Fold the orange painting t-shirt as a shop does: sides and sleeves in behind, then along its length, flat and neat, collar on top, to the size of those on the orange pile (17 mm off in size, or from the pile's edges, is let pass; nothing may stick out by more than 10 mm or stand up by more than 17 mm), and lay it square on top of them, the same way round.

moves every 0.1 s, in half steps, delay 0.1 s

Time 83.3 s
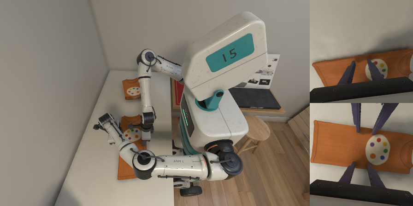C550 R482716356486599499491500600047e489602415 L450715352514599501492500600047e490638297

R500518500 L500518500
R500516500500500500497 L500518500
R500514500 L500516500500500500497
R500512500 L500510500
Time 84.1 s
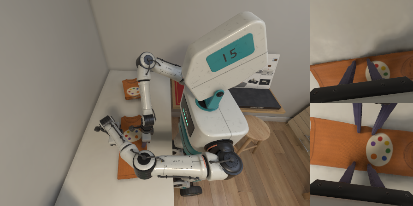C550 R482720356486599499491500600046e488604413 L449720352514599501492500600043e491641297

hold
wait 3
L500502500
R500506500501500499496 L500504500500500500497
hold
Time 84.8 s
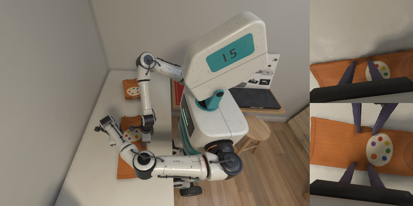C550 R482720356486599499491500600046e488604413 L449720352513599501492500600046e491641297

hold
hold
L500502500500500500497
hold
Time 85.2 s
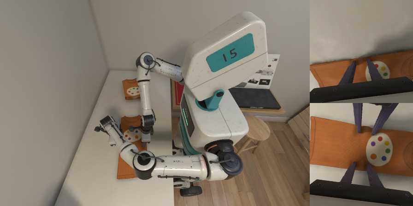C550 R482720355486599499491500600042e488604413 L450720352513599501492500600040e490641297

hold
R499506501500500500496 L500502500500500500497
hold
R500506503500500500497
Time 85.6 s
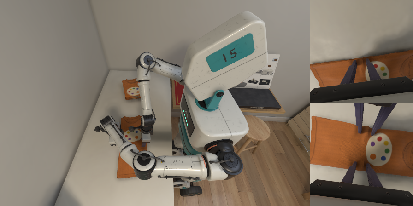C550 R482720355486599499491500600038e488604413 L450720353513599501492500600037e491641297

hold
R500506500500500500497 L499502499501500499496
hold
hold
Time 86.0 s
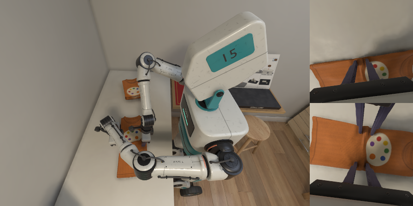C550 R482720356486599499491500600033e488604413 L450720352513599502492499600033e491641297

hold
R501506501500500500496 L500504500499500499496
hold
R501506501500500500497
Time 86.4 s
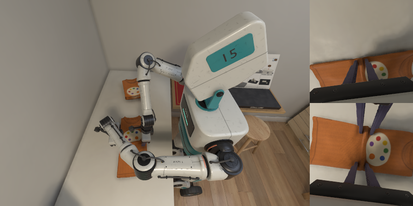C550 R482720356485599499491500600029e488604413 L449720352514599501492500600029e491641297

L500502500
hold
hold
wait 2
R500506500500500497503
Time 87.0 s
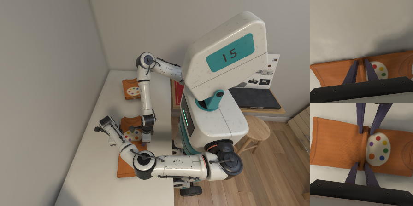C550 R482720356485599499491500600027e488604412 L449720352514599501492500600029e491641297

hold
R501506501500500500500
R500506503500500500497
hold
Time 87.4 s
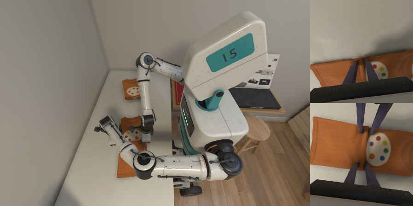C550 R482720356486599499491500600030e488604413 L449720352514599501492500600029e491641297

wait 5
R500506500500500500503
hold
hold
hold
R501506501500500500497
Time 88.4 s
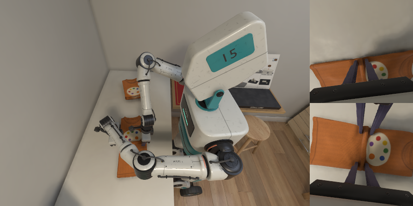C550 R482720356486599499491500600030e488604413 L449720352514599501492500600029e491641297

hold
hold
R501506501501500499509
hold
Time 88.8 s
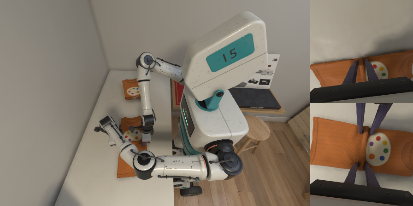C550 R482720356485599499491500600027e488604413 L449720352514599501492500600029e491641297

hold
hold
hold
hold
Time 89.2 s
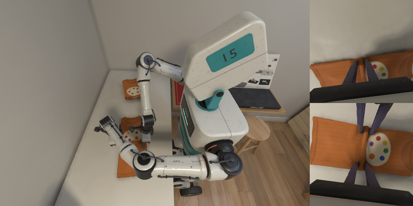C550 R482720356486599499491499600029e488604413 L450720352514599501492500600029e491641297

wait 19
R499506501500500500496 L500502500500500500495
hold
hold
hold
R501506501500500500497
hold
R500506500500500500497 L500502500500500500495
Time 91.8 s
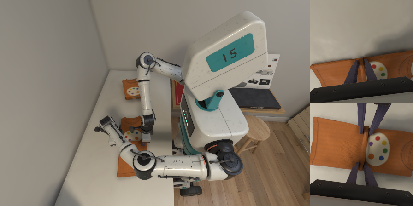C550 R482720356486599499491499600022e488604413 L450720352514599501492500600024e491641297

hold
hold
hold
R501506501499500499496 L499502501500500500496
Le500494503
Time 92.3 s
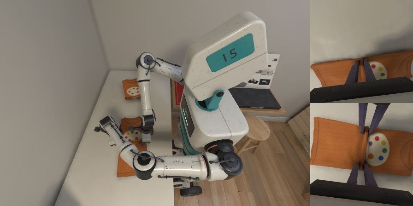C550 R482720356485599499491500600016e488604413 L450720352514599501492500600016e491641297

R500506500501500499497 L500504500500500500497
hold
R500506500500500500500
R500506500500500500497 L500502500500500500497
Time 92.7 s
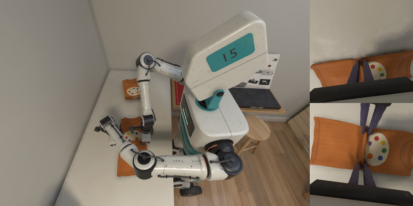C550 R482720356486599499491499600014e488604413 L450720353514599502492500600013e491640297

hold
hold
R500506500499500499496 L499502499500500500497
hold
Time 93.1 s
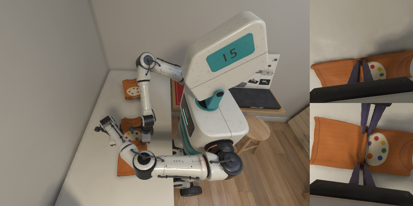C550 R482720356486599500491499600012e488604412 L450720353513599502492500600011e491640297

R499506501500500500500
R499506501500500500495
R500506500500500500495
hold
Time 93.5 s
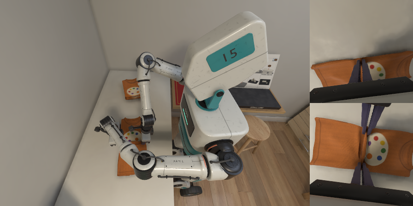C550 R482720355486599499491500600006e488604413 L450720353513599502492499600007e490640297

hold
R500506503
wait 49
R500502503 L500498500
R500496503 L499492501
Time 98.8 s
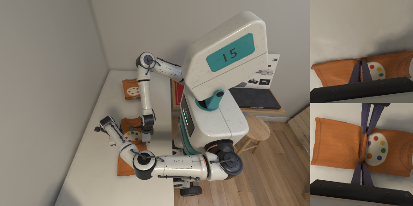C550 R482720356486599499491500600006e488604413 L450720353513599502492499600007e490640297

R499488504 L499486501
R500482506 L499480504
R502478504 L499476504
R500474506 L500472506
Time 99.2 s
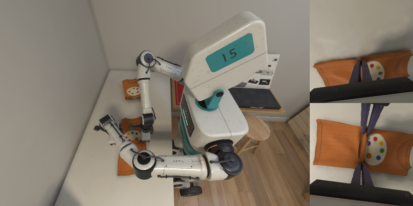C550 R482717356486599499491500600006e489602415 L449717353513599502492500600007e490639297

R499468507 L499470507
R499466507e514478515 L499466507
R499464507 L499464507
R501462508 L501460508
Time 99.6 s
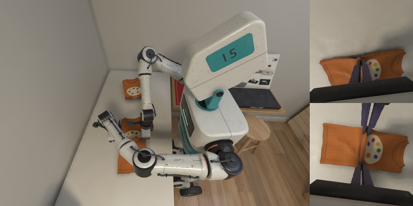C550 R482711358486599499491500600006e491598418 L449710355513599502492500600007e491635298

R501458511 L499458513
R499456513503500500500 L499458513e504474514
R499454513 L498454514e506472514
R498454514503500500500 L499452513503500500500e502478513
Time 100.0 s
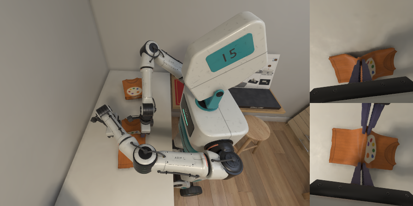C550 R482701360486599499491499600006e494594424 L449701357513599502492499600007e491631300

R500454516503500500500 L500452516e505478512
R500452516503500500500 L500452516503500500500
R500452516506500500500 L500452516503500500500
R499452513 L499452513506500500500
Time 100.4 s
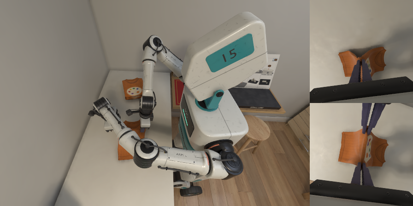C550 R482689364486599502491497600006e499589430 L449689361513599504492497600007e492624304

R498452511504500501500 L499454510
R498454509504500501500 L498454509503500500500
R498456509506500500500 L498454509504498501500
R498456509506498500500 L499456507504498501500
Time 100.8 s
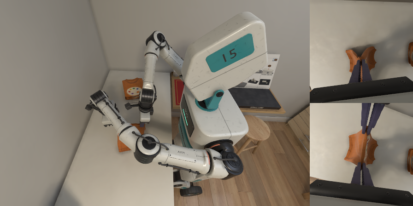C550 R482680366485599504491494599006e502586432 L449679363513599507492495600007e493621306

R498458509506498500500 L499460504504498501500
R498462509504498501500 L498462506506498500500
R498464506504496501500 L497464503504496498500e509476508
R498466506506496500500 L499466504503496500500e509480505
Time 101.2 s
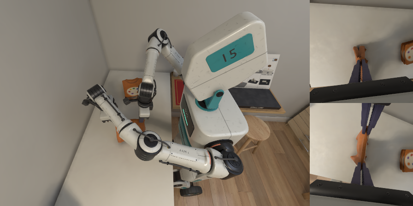C550 R481669368485599508489490599006e506583434 L448669364513599511490490599007e495616308

R498470506 L499470501504498501500e503488500
R499474504504498501500 L497474500504498501500
R497478503504498501500 L497478500
R499482501503498500500 L500482500503498500500
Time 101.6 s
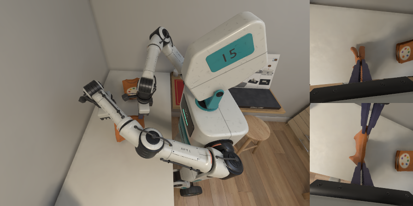C550 R481663369485598510488488598006e507582434 L448663365512598514488488598007e495614307

R499486501503498500500 L500484500
R499488501 L500488500
L500494503
hold
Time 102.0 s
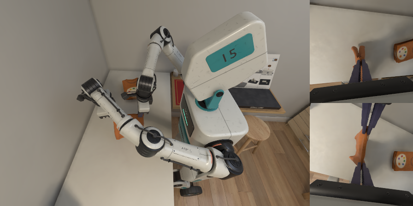C550 R480660369484598512486486598006e508581434 L448659365512598515487486598007e496613308

hold
hold
hold
hold
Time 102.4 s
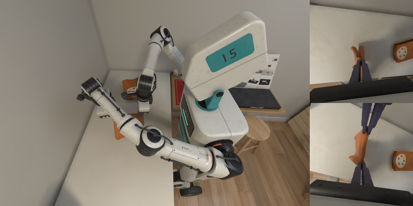C550 R480660369484598512487486598006e508581434 L448659365512598515487486598007e496613309

hold
hold
hold
hold
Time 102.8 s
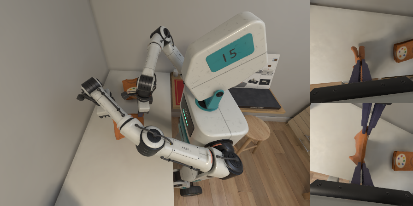C550 R480660370484598512487486598006e508581434 L448659365512598515487486598007e496613309

hold
hold
R497496500501498501500 L499498499501498501500
R497494500501496501500 L497496495503496500500
R496492499503494500500 L495492493504494501500
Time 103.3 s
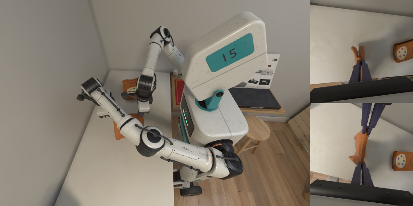C550 R480659370484598512486485598006e508581433 L447659364511598516486486598007e496613307

R492490501504492501500 L494490492504492501500
R490488499507492501500e503494487 L491486489506492500500
R487486499507490501500e503492487 L489484488507490501500
R486484498507488501500 L489484485507486501500
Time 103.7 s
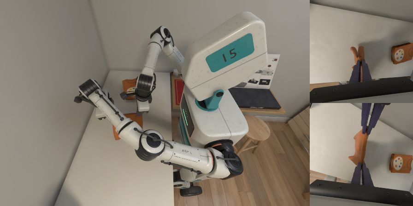C550 R479657369483597515481482597006e508581432 L446657363510598520481483597007e495612304

R483482498509486502500 L489482482507486501500
R480482498509484502500 L488482481509484502500
R480480498510482504500 L485480478510482504500
R479480497509480505500 L484480475510482504500
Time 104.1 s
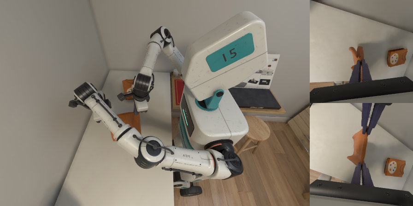C550 R475654369480596518471476593006e508580429 L444653359506596526471477593006e495611297

R476482494509480505500 L486482474510482504500
R473484495510478504500 L484484473510480504500
R471486493512476505500 L483486471510478504495e513492450
R471488493510476506500 L484490470509476505500e514494445
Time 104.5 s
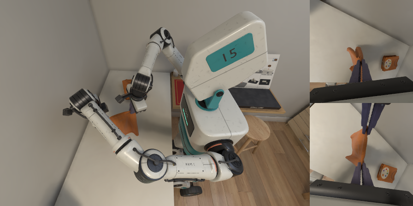C550 R469649368473594522456468584006e507580425 L439649352498594535457467584006e497610283

R470490492509476508500 L485490468510476506500e514500443
R470492489509476508500 L484492467510476506500
R470494489510476506500 L485492465509476505500
R468492488509476508500 L485492465509476505500
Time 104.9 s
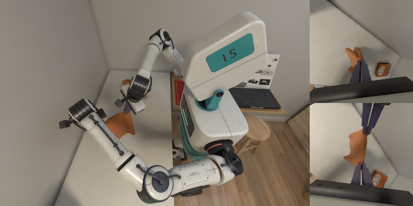C550 R463647366465591523445460573006e506581423 L436647346487591540445460574005e500610274

R468492488507476507500 L487492467509476508500
R469494486507476507500 L487494467507478507500
R471496485506478508500 L488494468507478507500
R471496485505480507500 L490496469505478507500
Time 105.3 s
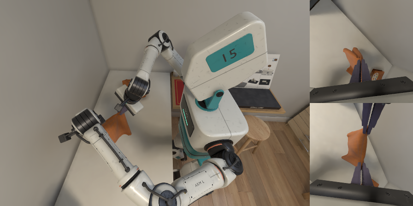C550 R455646363455587521434452558006e505582421 L433645338474587542434452558005e505611261

R471496485505480507500 L491496471505480507500
R472496486505480507500 L490496472505482507500
R477498487505482507500 L491498474503482505500
R479498487503484505500 L494498476504484504500e517494478
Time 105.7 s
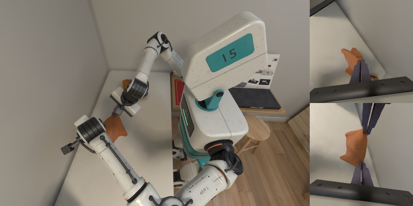C550 R449645360449584518429447547006e504583420 L431645332464584541430447547004e508611256

R481500488503486505500 L496498480503486505500
R484500491502488504500 L495500485502488504500
R487500491502490504500 L495500488501490501500
R490500494500492503500 L497500489501492501500
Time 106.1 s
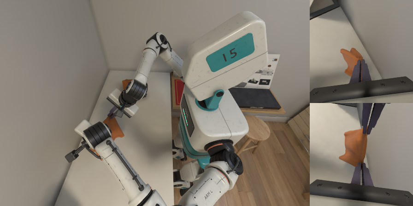C550 R445645357444582514427443538006e503583420 L430644327457582538427443538004e511611252

R493500496 L499500492
R499498499500498500500 L500500497501498501500
R500498500
R500500500
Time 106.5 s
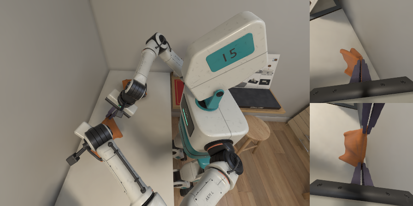C550 R444645356443581512426443535006e502584420 L430644326454581537426442535004e512611250

hold
hold
B500500498
B500500489
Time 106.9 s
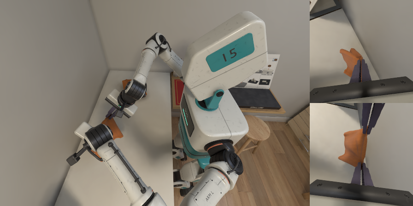C550 R443645356443581512426443535006e502584420 L430644326454581537426442535004e512611250

B500500474
R500500503 B500500458
R499500504 L499500504 B500500446
B500500438
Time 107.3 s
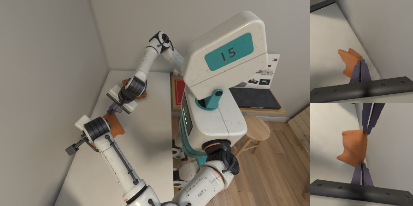C550 R444645366444581516429443540006e507584426 L428645337457581541429442540004e504611255

R500500503 B500500435
L500498500 B500500437
B500500445
R501498499 B500500456
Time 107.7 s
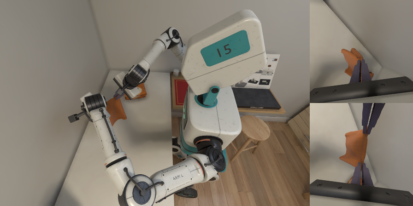C550 R448645392448581526438443553006e522584438 L426645367466581548438443553004e485611272

B500500471
R500500497 L498500496 B500500487
R498500496 L500500494
B500500500
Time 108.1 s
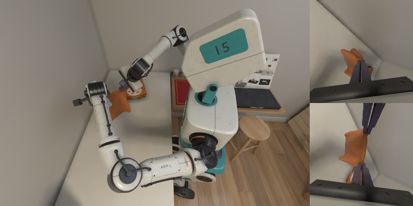C550 R452645404451581531443443559006e530584443 L428644381471581551443442559004e478611280

B500500497
B500500495
L499500501499500501500 B500500493
B500500492
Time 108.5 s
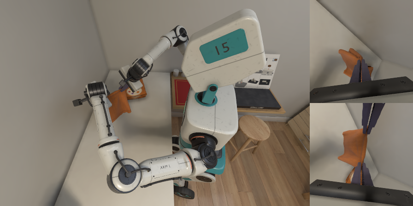C550 R452645405451581532444443559006e530584443 L428644382471581552444442559004e477611281

B500500491
B500500490
B500500488
B500500487
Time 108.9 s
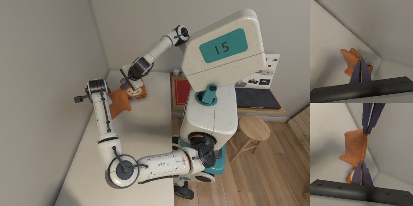C550 R453645408452581533445443561006e533584444 L429644386472581552446442561004e475611284

B500500486
B500500486
B500500485
B500500484
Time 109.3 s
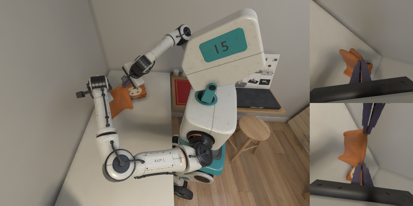C550 R456645414454581535448443564006e538584446 L430644393475581553449442564004e471611290

B500500483
B500500483
B500500483
B500500483
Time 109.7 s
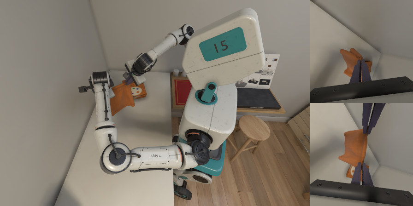C550 R459645419455581537451443566006e541584448 L432644399477581554452442566004e468611294

B500500483
B500500483
B500500483
B500500484
